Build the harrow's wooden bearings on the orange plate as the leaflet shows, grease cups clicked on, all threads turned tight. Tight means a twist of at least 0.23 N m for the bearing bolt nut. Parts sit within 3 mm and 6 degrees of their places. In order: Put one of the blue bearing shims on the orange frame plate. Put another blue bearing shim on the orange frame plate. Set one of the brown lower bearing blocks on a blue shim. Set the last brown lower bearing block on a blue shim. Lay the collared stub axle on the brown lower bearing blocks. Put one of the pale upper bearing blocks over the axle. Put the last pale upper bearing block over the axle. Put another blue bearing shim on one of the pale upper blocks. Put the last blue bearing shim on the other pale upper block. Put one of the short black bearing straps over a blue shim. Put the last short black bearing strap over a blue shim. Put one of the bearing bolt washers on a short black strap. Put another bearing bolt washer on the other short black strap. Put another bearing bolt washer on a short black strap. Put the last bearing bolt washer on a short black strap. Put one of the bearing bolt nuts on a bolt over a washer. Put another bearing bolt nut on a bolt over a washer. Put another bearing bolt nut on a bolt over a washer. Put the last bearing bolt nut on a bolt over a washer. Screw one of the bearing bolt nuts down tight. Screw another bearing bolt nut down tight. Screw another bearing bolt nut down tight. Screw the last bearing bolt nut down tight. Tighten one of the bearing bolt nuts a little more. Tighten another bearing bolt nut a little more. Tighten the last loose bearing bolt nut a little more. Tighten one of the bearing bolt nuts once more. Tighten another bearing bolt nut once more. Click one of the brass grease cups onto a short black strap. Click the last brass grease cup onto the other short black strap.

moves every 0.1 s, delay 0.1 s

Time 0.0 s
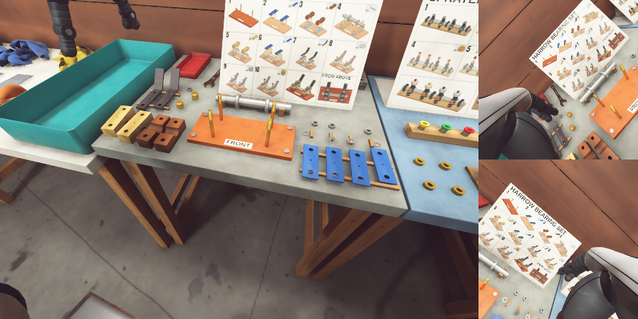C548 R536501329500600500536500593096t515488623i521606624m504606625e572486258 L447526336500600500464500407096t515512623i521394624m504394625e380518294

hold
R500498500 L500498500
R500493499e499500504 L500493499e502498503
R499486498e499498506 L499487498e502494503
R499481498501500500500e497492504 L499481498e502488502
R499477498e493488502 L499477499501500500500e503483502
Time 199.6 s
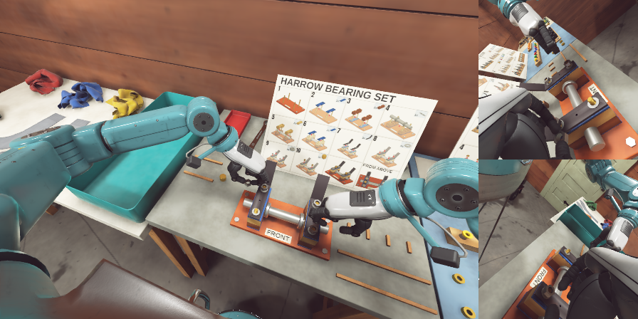C548 R547609298501600500406501535013t518527607i517567608m506543574e613576238 L503614328500600501402500521005t518468606i518440608m506455563e412571316

L509503470499510500500
L506502479500507500500
L503501489
L501501496499501500500
hold
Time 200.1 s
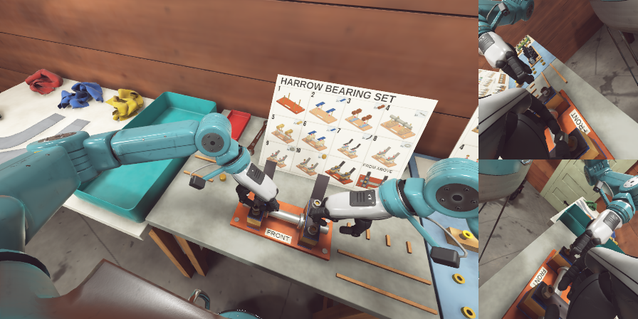C548 R547609298501600500406501535013t518527607i517567608m506543574e613576238 L507616314500600501406500535005t518468606i518440608m506455563e415573316

hold
Rt499497500i500502500
Rt499492500i499508499 L500502500
Rt498487503i498513503 L500505501
Rt497484510i498516511 L500506501
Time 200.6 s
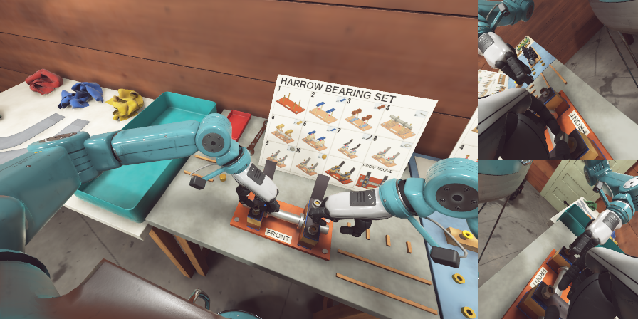C548 R547609298501600500406501535017t517524607i517570608m506543574e613576238 L507616314500600500407500536005t518468606i518440608m506455563e415574316

Rt499484516i499515516 L500505500
Rt500490513 L500505500501499500500
L500505500
Rt500500501 L500505500500500500500
Rt500499500 L500505500
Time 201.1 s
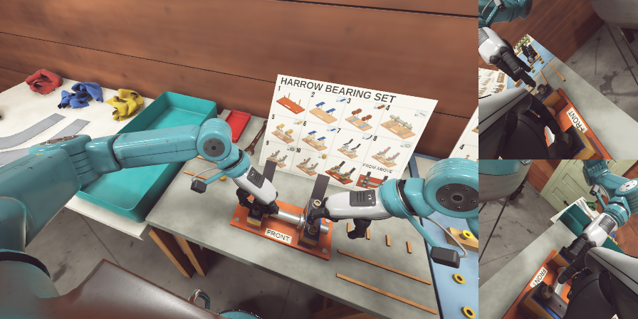C548 R547609298501600500406501535047t516505623i515590624m506544574e613576238 L507619314500600500406500535005t518468606i518440608m506455563e415575316

L500500500500500500500
hold
hold
hold
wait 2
R496513501 L500499500t500495498i501506497
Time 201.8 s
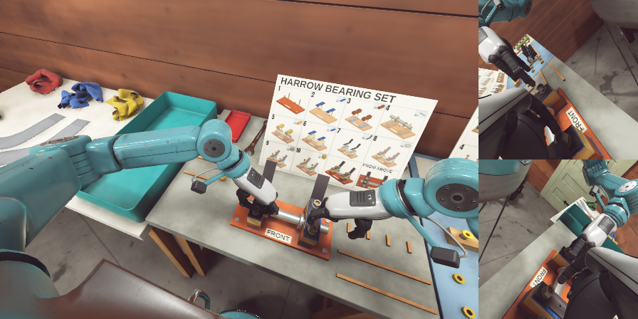C548 R547609298501600500406501535048t516504623i515589624m506544574e613576238 L507619314500600500406500535005t518467606i518440608m506455563e415575316

R493524502 Lt500498499i500503499
R494520501 L500498500t500501500i500499500
hold
L500498500t500502500i500498500
L499497500t500503500i500497500
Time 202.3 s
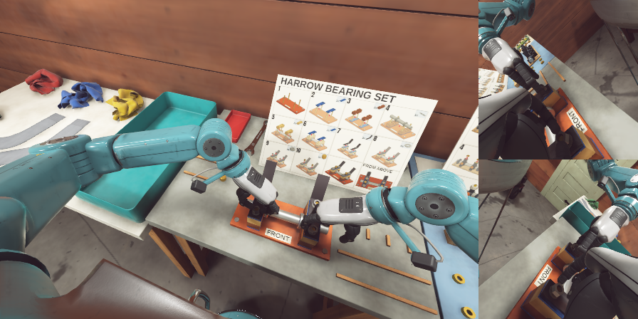C548 R545616299501600500406501535048t516504623i515589624m506544574e611579238 L507619314500600500406500535006t518468606i518439608m506455563e415575316

L499494500t500505500i500495500m500500501
L499493500t499510501i499490499m500501505
L497494501t498512502i498486499m500500506
L494496501t497515508i497484507m500500506
L492498502t498515513i498483515m500500506
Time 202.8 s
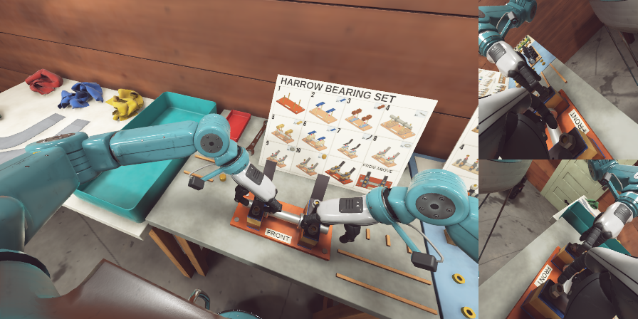C548 R545616299501600500406501535048t516504623i515589624m506544574e611579238 L506616314500600500406500535024t517480608i517426608m506456568e415574316

L491500502t499513514i499490514m500501505
L492501502
L493502502i500498503m500500502
L495501501t500501501
L497501500
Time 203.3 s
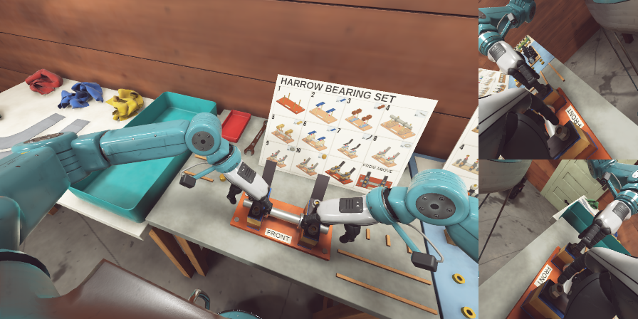C548 R545616299501600500406501535048t516504623i515589624m506544574e611579238 L502616315500600500406500535046t515495623i515412624m506457573e411573315

L498500500
hold
hold
hold
R514500502500500501500 L487501498
R526500503 L476501498
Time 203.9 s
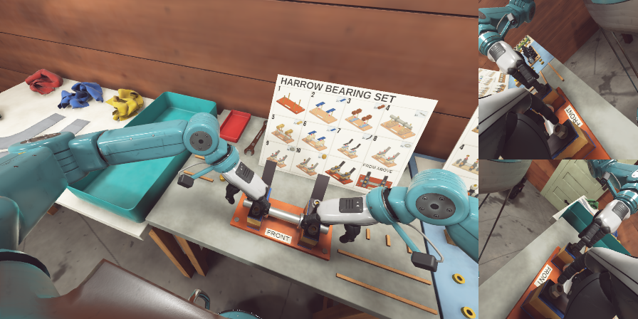C548 R545616299501600500406501535048t516504623i515589624m506544574e611579238 L501616315500600500406500535047t515496623i515410624m506456574e410572315

R525500499 L476501501
R517501493i500493500 L484501507i500508500
R503501487i501493500 L497501513500500500500i499508500
R492501486i501496500 L508500515
R484501490i501500500 L516500511
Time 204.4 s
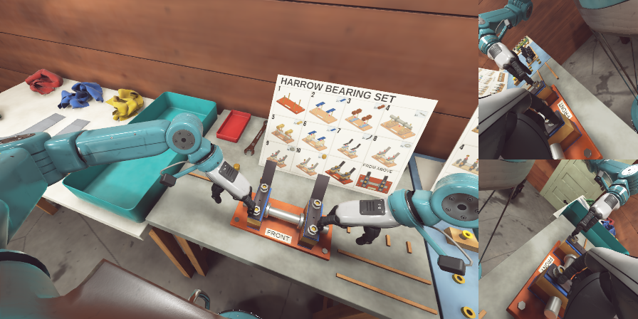C548 R554616297500600500406500535047t516504623i515588624m506544574e615577232 L493617317500600500406500535047t515496623i515412624m506456574e402570312

R480501496 L521500505i499496500
R483501504i500507500 L517501496i499492500
R492500511i499508500 L508501489i500490500
R504499514i499507500 L496501486i501492500
R514500514 L486501486
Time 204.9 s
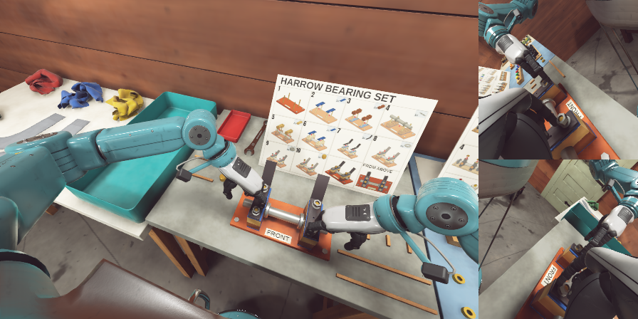C548 R546617296500600500406500535047t516504623i516587624m506544574e613579234 L500616318500600500406500535046t515496623i514412624m506456574e409572314

R520500508i498501500 L481501492i502500500
R520500501i498495501 L481501500i502506501
R512501492i499490501 L489501508i501510501
R501501487i501488502 L500501514i499510501
R489501487t499500500i502491501 L512500514t499500500i499507500
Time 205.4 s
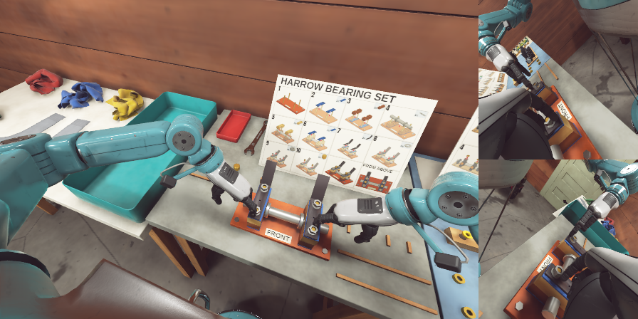C548 R553617299500600500406500535051t516504623i513597623m506544574e615577232 L493617315500600500407500535050t515496623i516404624m506456574e402570311

R480501490t498500500i503496501 L520500511t500501500
R480501497t499500500i503502500 L520500503t500501500i497496500
R485501506i502507500 L515501494t499500500i498491500
R497500512t501500500i500509499 L503501487t501500500i499490500
R508500515i499508499 L493501485i500492499
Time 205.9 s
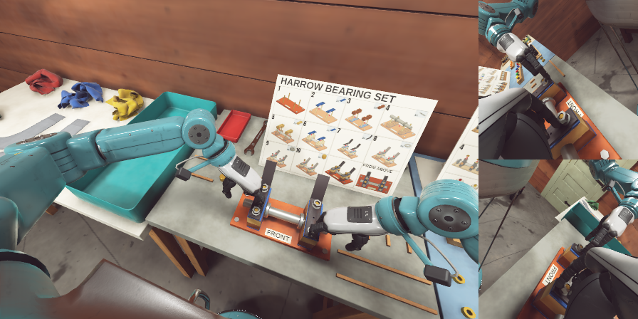C548 R547617295500600500406500535044t515504623i517582625m506544574e613579233 L500617319500600500406500535045t515496623i514416624m506456574e409572314

R517500513i498506499 L484501488t501500500i501496500
R522499508i498500500 L480501494i503502500
R518500498i498493501 L483501503i503508502
R509501490i499488502 L491500510i501512502
R496501486i501488502 L504500514i499510501
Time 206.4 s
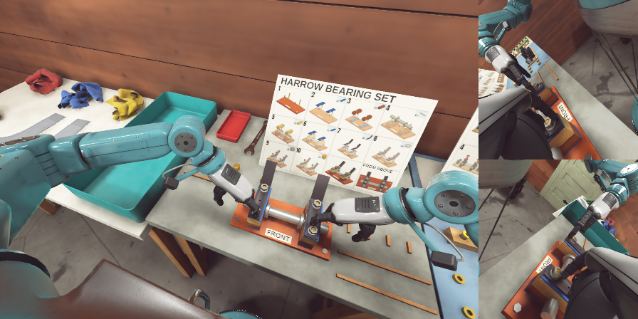C548 R553617299500600500406499535052t515504623i514598623m506544574e614577233 L494617315500600500407500536051t515496623i516403623m506456574e402571311

R486501486t499500500i503490501 L515500514t498500500i498506500
R479502489i504494501 L520500507e519502510
R480500498i503502500 L519500499i498495500
R488500508i501507500 L511501491t501500500i499491500
R500500514t501500500i500509500 L500501486i500490500
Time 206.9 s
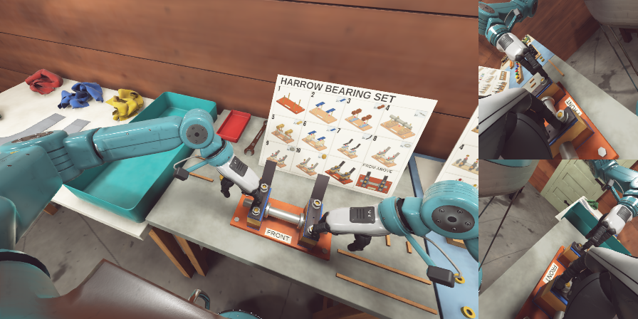C548 R548617295500600500406500535042t514504623i516580624m506544574e613579233 L499617320500600500406500535043t514496623i515419624m506456574e408571315

R511500514i499509500 L489501485i501492499
R519499512i499506500 L482501488
R521500505i496498500 L481501497i503504501
R517500497i496490501 L486501506i501509501
R506501489i498485502 L497500512i500510501
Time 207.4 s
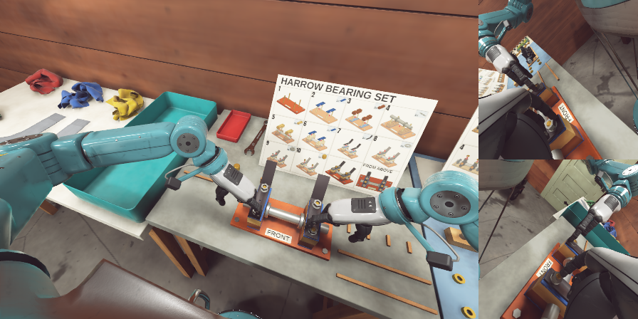C548 R552617299499600500406499535054t515504623i516602622m506544574e613578234 L495617315500600500406500535052t515496623i516402623m506456574e403571312

R494502485i501486501 L508500514i499508501
R484502488t499500500i503491501 L517499512t499500500i498504500
R479502493t498500500i503498500 L520500506i498499500
R484500503i502504500 L516500497i498493500
R492500510t500499500i501510500 L508500489t501500500i499489500
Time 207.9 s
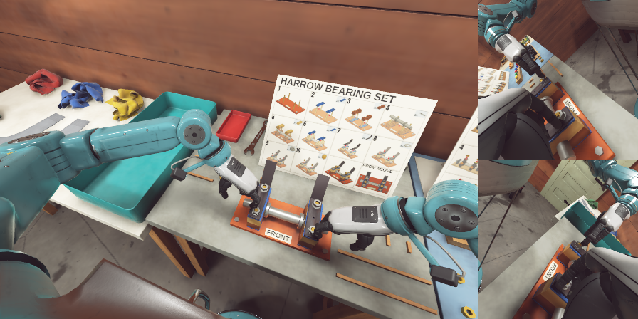C548 R549617295500600500406500535041t515505623i515577624m506544574e614579232 L498617320500600500406500535042t514496623i516421624m506456574e408571314

R504500514t501500500i499511500 L496501485i499490500
R514500514i498512500 L487501486i501493500
R520499512t501500500i497511500 L481501493i502499500
R520500509i495508499 L482502501i503505501
R514500504i492502499 L490503510i502508501
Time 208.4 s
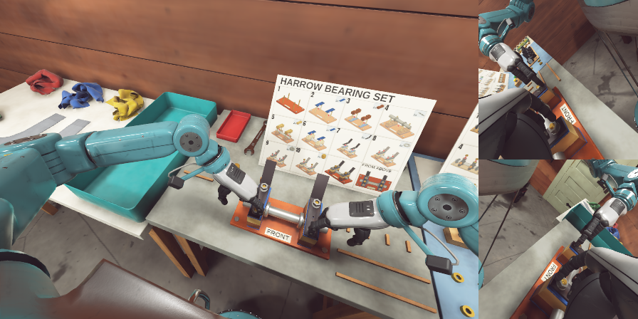C548 R549617297499600499405499533047t515504623i522590624m506544574e613579235 L497616315501600501406500535051t515496624i513403623m506456574e404571313

R505499499i489497500 L501502515i501507501
R494499496i488494500 L512500515t499500500i499505500
R487499497i490492500 L519500510t498500500
R485500503t499500500i492493500 L520500502t499500500
R488500508i494497499 L515500494i498492500
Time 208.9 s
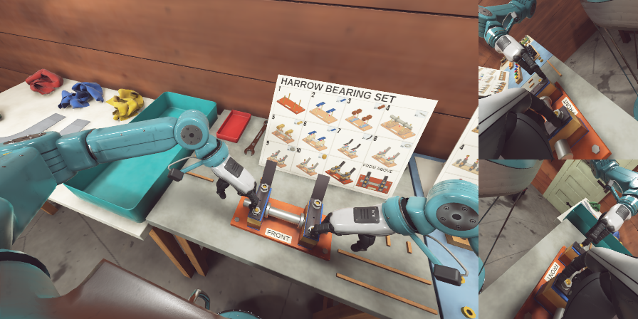C548 R549617294500600500406500533048t515504623i515590624m506544574e614578232 L497617320500600500406500535043t514496624i516419624m506456574e406571313

R498499512t500499500 L504501487t501500500i499488500
R509500515t499500500 L493501485t501500500i500490500
R518499513t501500500i498500500 L485501486i502491499
R523499507 L481501488i504498500
R518500500t501500500i500493501 L481501496i504507501
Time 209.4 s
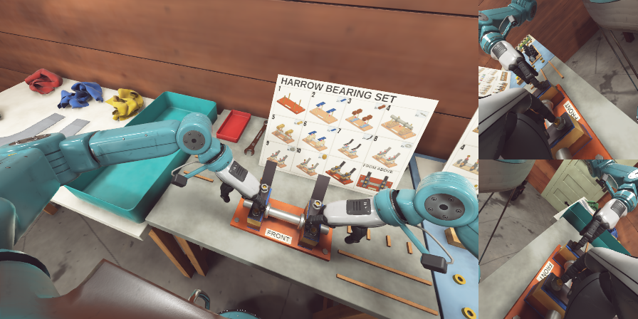C548 R549617299499600500406499534050t514504623i512594623m506544574e612579235 L497617316501600500406501534052t515496624i512401622m506456574e405572312

R512500498i500493501 L485502502i503510502
R507498497i502499500 L492500506i501510501
R505497495i503501500 L496497506t499500500i500504501
R503498495 Lt500500499i499502500
Lt500500499i499500500
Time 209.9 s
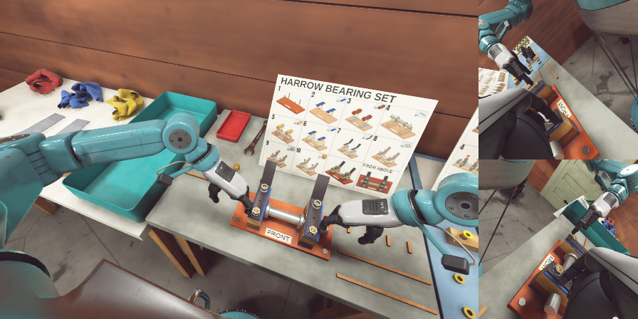C548 R556616298500600500406500535047t515504623i514588624m506544574e615577231 L491616316500600500406500535047t515496624i516411624m506456574e400569310

L500500501t500501500
Lt500500501
R500500501 L501500502
R501499504 L505499512
R501498509 L511498523
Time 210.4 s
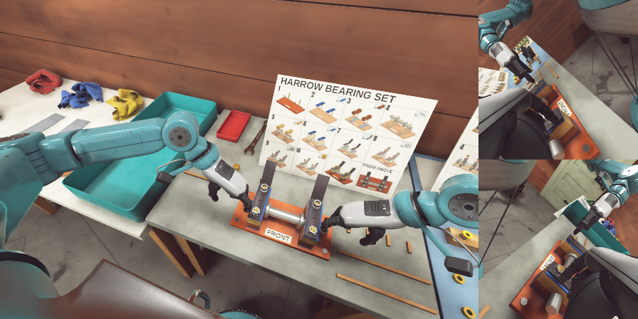C548 R556616297500600500406500535047t515504623i515589624m506544574e615577231 L491616317500600500406500535047t515496624i515411624m506456574e401569311

R496498517 L518499522
R490500524 L524500516e526502513
R487500528500500499500 L528500513500500501500
R488500529 L528500514
R493501526 L522501515
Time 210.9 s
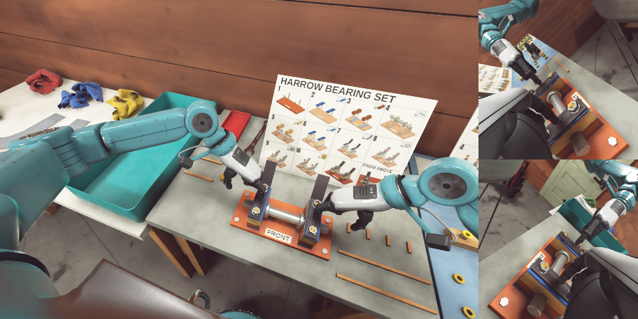C548 R553616307500600500406500535047t515504623i515589624m506544574e611578241 L501616327500600500407500535047t515496624i515411624m506456574e412571317

R499503521 L515502514
R501502511 L507502509
hold
R500500500
hold
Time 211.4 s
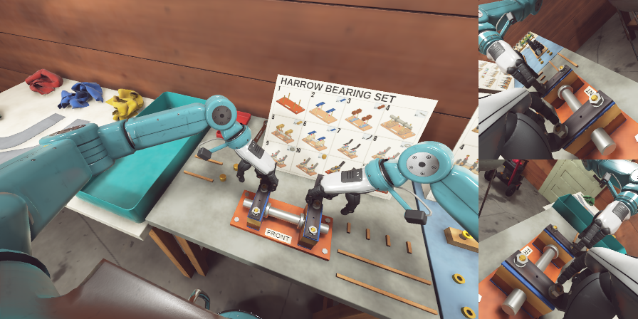C548 R551616316500600500406500535047t515504623i515589624m506544574e606578248 L508616332499600500406499535047t515496624i515411624m506456574e420571319

R502500500 L498500500
R513500502 L486500498500500499500
R525501503 L475500497
R524500499i500499500 L476500500
R517500493500500500500i500493501e510495490 L483501507500499500500i500507501
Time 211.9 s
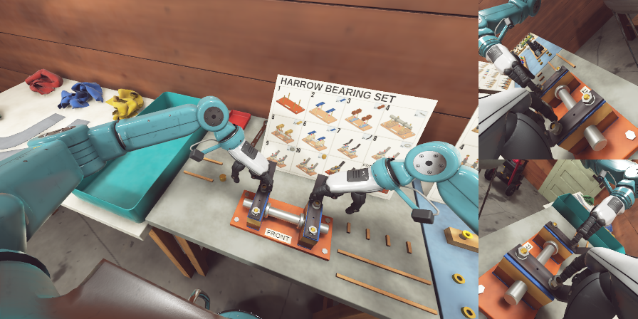C548 R556616317500600500406500535050t515504623i515595623m506544574e607577247 L503616331500600500407500536050t515496624i515404623m506456574e415571318

R503501487i501493501e508497490 L497500512i499507501
R492501486 L509500514
R484501490i501500500 L517500510i499500500
R480501495t499500500 L520501504
R483501503t499500500i501507500 L516501496i499492499
